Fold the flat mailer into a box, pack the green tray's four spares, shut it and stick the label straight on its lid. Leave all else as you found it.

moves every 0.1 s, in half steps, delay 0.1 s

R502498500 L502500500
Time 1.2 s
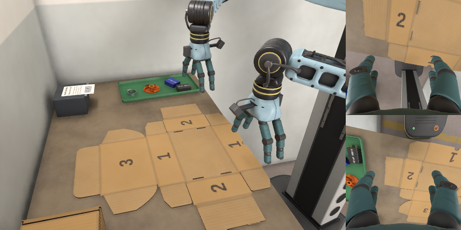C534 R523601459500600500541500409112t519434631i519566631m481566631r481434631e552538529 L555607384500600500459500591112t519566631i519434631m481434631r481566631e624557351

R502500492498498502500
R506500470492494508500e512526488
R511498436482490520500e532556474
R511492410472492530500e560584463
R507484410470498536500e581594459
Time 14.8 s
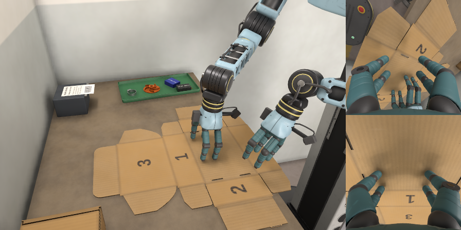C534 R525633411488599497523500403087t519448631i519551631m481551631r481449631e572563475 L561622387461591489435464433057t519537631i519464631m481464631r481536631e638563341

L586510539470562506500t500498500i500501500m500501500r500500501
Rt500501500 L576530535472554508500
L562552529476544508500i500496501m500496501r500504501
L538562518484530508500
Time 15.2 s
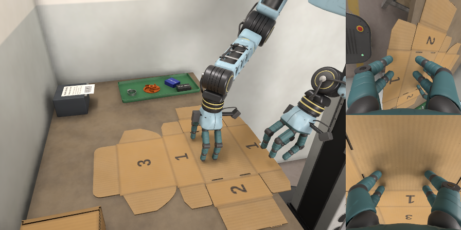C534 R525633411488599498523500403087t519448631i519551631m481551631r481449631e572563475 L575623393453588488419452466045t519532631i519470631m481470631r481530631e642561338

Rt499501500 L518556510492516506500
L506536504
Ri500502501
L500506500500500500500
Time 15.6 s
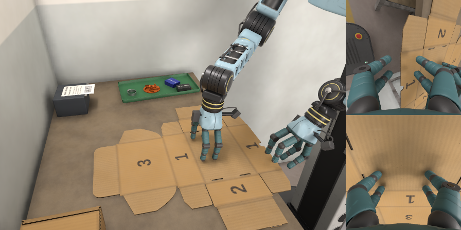C534 R525633411488599497522500403087t519448631i519551631m481551631r481449631e572563475 L579632395449585488417447481048t519533631i519468631m481468631r481532631e643561339

hold
Rt500501500
Ri500502500
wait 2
L498500500
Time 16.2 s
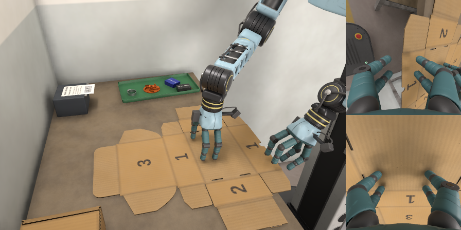C534 R525633411489599497522499403087t518448631i519551631m481551631r481449631e572563475 L579633395448585488417447481048t519533631i519468631m481468631r481532631e643561339

hold
Rt500501501
hold
hold
R502512502 L494502500
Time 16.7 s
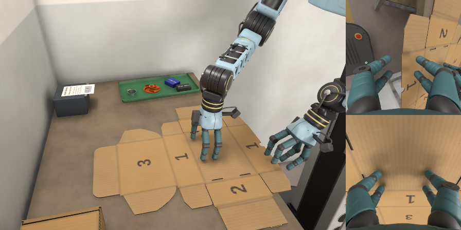C534 R525633411488599497522500403087t519448631i519551631m481551631r481449631e572563475 L579633395448585488417447481048t519533631i519468631m481468631r481532631e642561339

Ri500503500 L488504498
L478506496
L470506492500502500500
L462504492
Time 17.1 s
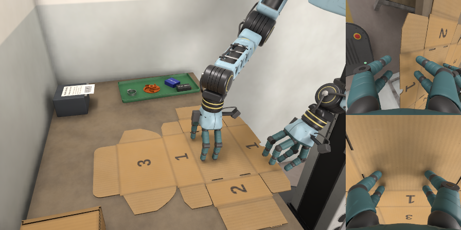C534 R525633411488599497522500403087t519448631i519551631m481551631r481449631e572563475 L577634395448585488417447481048t519533631i519468631m481468631r481532631e642562340

L458500489
Ri500503499 L464490494500500498500
L472480496500500496500
L478468496502500492500
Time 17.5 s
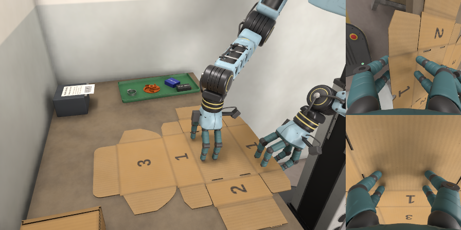C534 R525633411489599497522500403087t519448631i519551631m481551631r481449631e572563475 L571634393449585488417448481050t519533631i519467631m481467631r481532631e638562339

L478458496502500488500
Ri500503500 L472450494504500484500
L466446496504500484500i500504499m500504499
R502512504 L458446493502500488500i500506499m500506499
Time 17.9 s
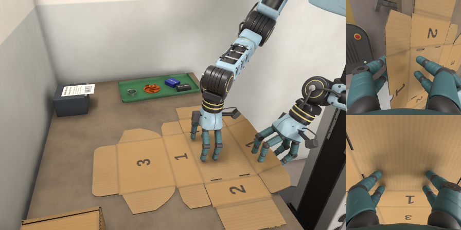C534 R525633410488599498523501403088t518448631i519553630m481551631r481449631e572563475 L568627392455589490413454481053t519533631i519464631m481463631r481532631e636562338

Ri500501501 L452448493m500507499e474502502
L444456491i500507499m500507499e470504504
Ri500500501 L436466489m500507500e466504506
L428480485i500507500m500507500e460504508
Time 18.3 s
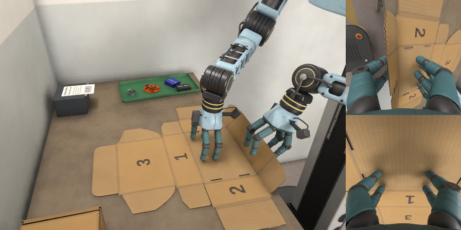C534 R525633410488599498523500403089t518448631i519553631m481551631r481449631e572563475 L561620391459591491412458480051t519533631i519465631m481465631r481532631e631562337

L424492485i500507500m500507500
L428506485m500507500
Ri500499500 L434516487
L446522487
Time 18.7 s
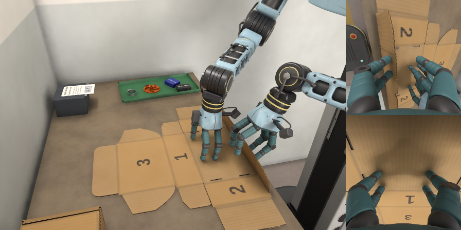C534 R525633410488599497523500403089t518448631i519553631m481551631r481449631e572563475 L550619389459591491411458480048t519533631i519469631m481468631r481532631e625562339

L456526489
Ri500498501 L468524492
L476520494
L484516496i500502500m500505499
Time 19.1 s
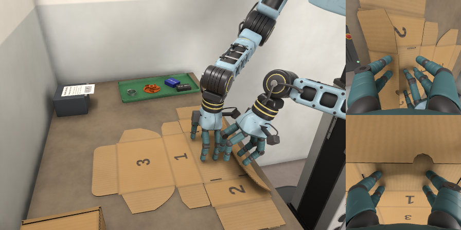C534 R525633410488599498522500403089t518448631i519553631m481551631r481449631e572563475 L543622387459591491411458480047t519533631i519469631m481468631r481532631e620563340

Lm500504500r500499500
Ri500497501 L496504500t500496500i500507499m500507499r500493499
L508496502500498502500t500492499i500513498m500513498r500487497
Rt501502501 L524488506502498496500t500486497i500523494m500523494r500478494
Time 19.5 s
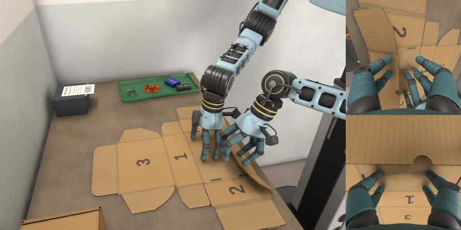C534 R526633410488599497523500403089t518448631i519553631m481551631r481449631e572563475 L543622387460591491411459480045t519531631i519470630m481468631r481529631e620563340

Rt501502500i500496500 L538482510502500488500t500485496i500525493m500525493r500478493
L556484517504500482500t500502502i500495502m500497502r500506502
Rt501502500 L566492523504500478500t500506503r500512504
L572510527504500478500t500507503i500481506m500483506
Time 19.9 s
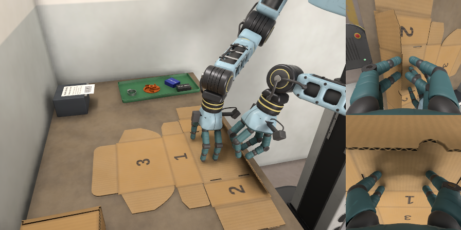C534 R525633410488599498523500403089t518448631i519553630m481551631r481449631e572563475 L550620389466594493408465479020t519521630i519485628m481484628r481515628e622563339

Ri500495501 L566526531504500480500t500501500i500495502m500495502r500502501
L546536535502500484500t500495499i500508499m500508499r500493499
R502508506t501503501i500494502 L522536536502500488500t500492498i500516496m500515496r500488497
R500496518496500500500 L504534538i500515496m500514496r500488497e492516538
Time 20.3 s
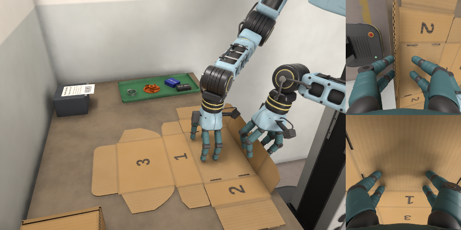C534 R525633410488599498523500403089t519448631i519553630m481551631r481449631e572563475 L559624394476597495405475479029t519523630i519477631m481477631r481520630e624563341

R498476534492500498500i500495501 L498532538502500494500t500497501i500503501m500503501r500499502
R493448558488500496500t500506501i500490501m500493501r500507501 L498522528t500499502i500496502m500496502
R493418576482500496500t499510500i500484500m500484501r500516501 L500510518500500498500t500498501r500501502
R501402588478500492500t499518499i500473498m500472499r500528499e523502606 Lt500496501i500496501
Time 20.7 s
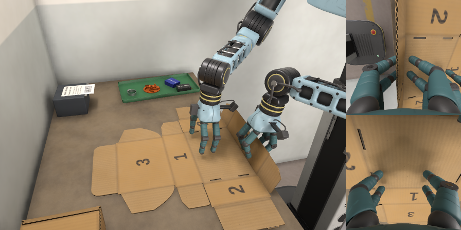C534 R524628416490599493523496403077t519453632i519546632m481549632r481452632e572564481 L559628399479598496405479479018t519518631i519483631m481483631r481516631e623566346

R511398592472498488500t500500499i500502499m500499499r500500499 L502500502t500496499i500507498m500507498r500494498
R529406592466498484500 Lt500496500i500505500m500505500r500496500
R545414589460498480500t500497500i500509500m500507499r500493499 Lt500495500r500496500
R559424585456496477500t500499500i500505499m500504499r500496499 Li500503501m500503501r500497501
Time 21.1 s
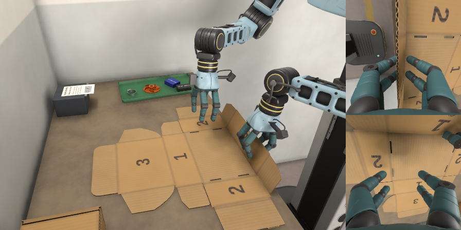C534 R527613430497597477523478405067t519457631i519540631m481541632r481459632e577564499 L559629400480598495405479479011t519513631i519486630m481486630r481512630e622566347

R563432577458496477500t500501500i500499500m500499500r500501500 Lt500495500i500504500m500504500r500497500
R555444563464496482500i500501500m500501500r500499500 Lt500495500i500504500m500505500r500496500
R543458547472498486500 Lt500495500i500505500m500505500r500496500
R526474526 Lt500496500i500504500m500505500r500496500
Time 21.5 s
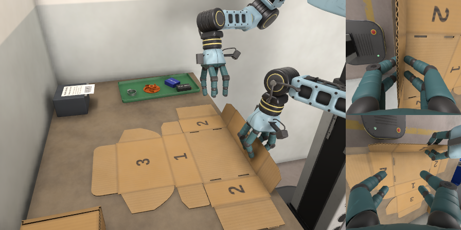C534 R536602442508589456520455413067t519458631i519542631m481541631r481458631e587560516 L559629400480598495405479479002t519508631i519490631m481489631r481508631e622566347

R514486512 Lt500498499i500502499m500502499r500499499
Lt500490495i500513494m500514493r500488494
Lt500483490i500524486m500525485r500477486
Lt500480488i500529481m500530481r500472482
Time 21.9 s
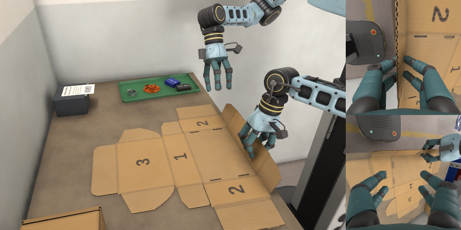C534 R538600444510587452519450415068t519458631i519542631m481542631r481458631e590558521 L559629400480598495405479479000t519506631i519491631m481491631r481506630e622566347

Lr500474483
hold
hold
L504500498
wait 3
R526500506492500498500t500501500i500499500m500499500r500501500 L504500500
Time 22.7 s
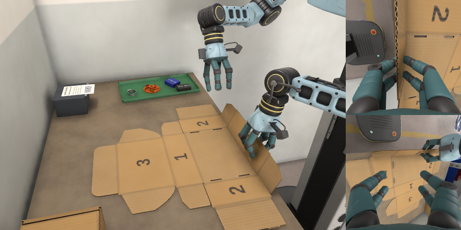C534 R538600444511587452519450415068t519458631i519542631m481542631r481458631e590558521 L559629400479598495405479479000t519505630i519492630m481492631r481504630e623566347

R552502515486500496500e556488527 L506500502500498500500
R590504529476498494500t500505500i500493500m500493500r500506500e595472545 L508498504
R616508535468498494500t500501500i500499500m500499500r500501500e621456552 L510498506500496500500
R626530532466498494500t500504500i500494500m500494500r500506500e625452542 L510498504500496500500
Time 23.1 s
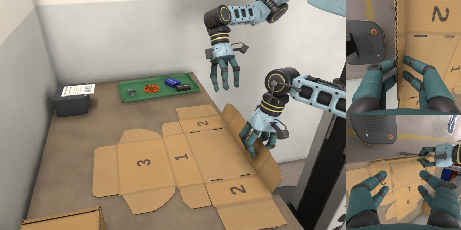C534 R547600447513582444518443420062t519461631i519539631m481539631r481461631e597556524 L560629400479598495405479478000t519505630i519492630m481492631r481505630e623566347

R614558519470498494500t500499500i500501500m500502500r500499500e608462519 L508500504
R580592497480500494500e566494489
R540612476e522524464
R474594462496500498500i500502500e471550448 L500500498
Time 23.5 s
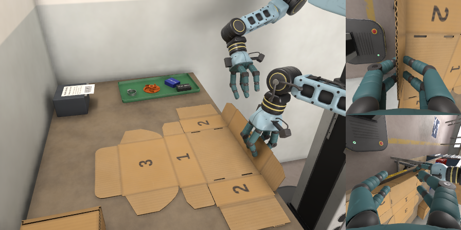C534 R564610449516571432516430431062t519461631i519539631m481539631r481461631e616550529 L561629401479598495405479477000t519505630i519492630m481492631r481505630e623566348

R417560457e429560441
R382524463
R374506470
R384496469
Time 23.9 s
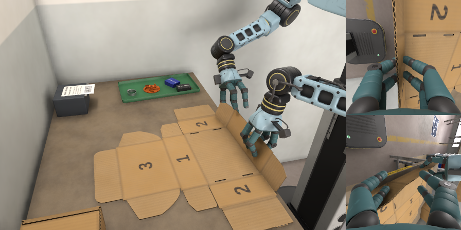C534 R552620443517570431516429432063t519460631i519540631m481540631r481461631e608559520 L561629401479598495405479476000t519504630i519491630m481493630r481506630e623566348

R399490459 Lt500484491m500526483r500472482
R433482449
R467474444
R497478436
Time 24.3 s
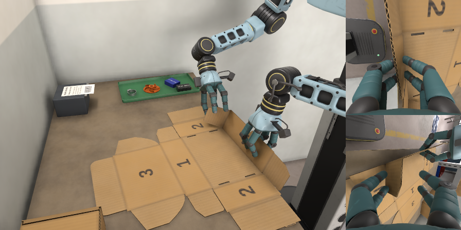C534 R537619436517570431516429431063t519460631i519540631m481540631r481459631e593563512 L561629401480598495405479476000t519504630i519491630m481494630r481507630e623566348

R517488430
R531500432
R543508439
R549510451 Li500530481r500471481
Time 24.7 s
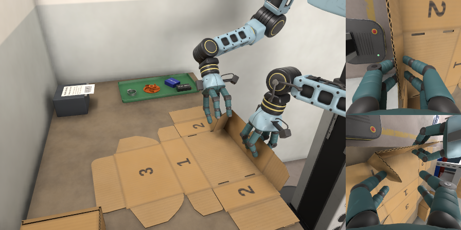C534 R539617425516571431516429431065t519459631i519540631m481540631r481460631e591565507 L561629401480598495405479476000t519504630i519491630m481494630r481507630e623566348

R548512465t500502500
R540510478 L502500500500500500500
R530508488
hold
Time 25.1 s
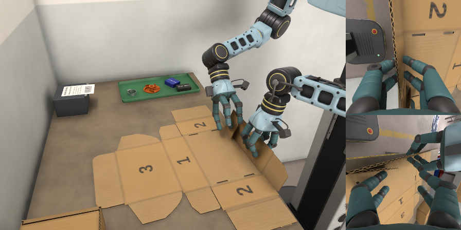C534 R546619420516571431516429431064t519460631i519540631m481540631r481460631e595566505 L561629401480598495405479476000t519504630i519491630m481493630r481506630e623566348

R504500500
R480494510t500501500e492500496
R458486523
R443482545
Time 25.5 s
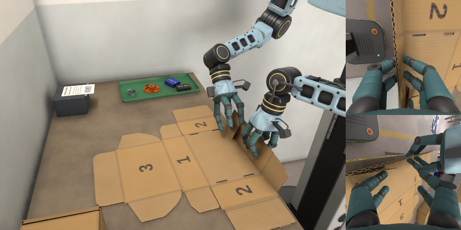C534 R545619420516571431516429431063t519461631i519540631m481540631r481460631e596566505 L561629401480598495405479476000t519504630i519491630m481493630r481506630e623566348

R441482567
R437478587t500499500
R429474599500504500500 L500498500
R413470593500510500500 L502492500502500500500
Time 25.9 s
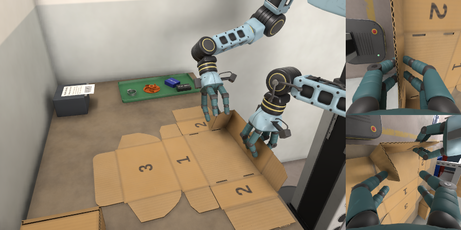C534 R535616431516571431516429431063t519461631i519540631m481540631r481460631e591564508 L561629401480598495405479476000t519504630i519492630m481493630r481506630e623566348

R395472577500520500500 L502484500504500500500
R381474557500528500500 L502472500508500502500
R371476542500532502500 L502462498510500502500
R368476534502536502500 L502458498512500504500i500530480m500527481
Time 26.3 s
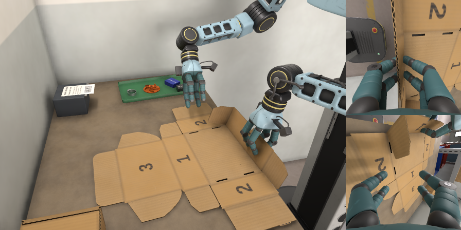C534 R517612443509570429508429430063t519460631i519540631m481540631r481460631e584562511 L561626401479598497405479476000t519504630i519492630m481493630r481506630e624566347

R372482530502534502500 L502458498512500502500
R402514525502526502500 L502464498510500502500
R436552515 L502474500508500502500
R472578500 L502484500
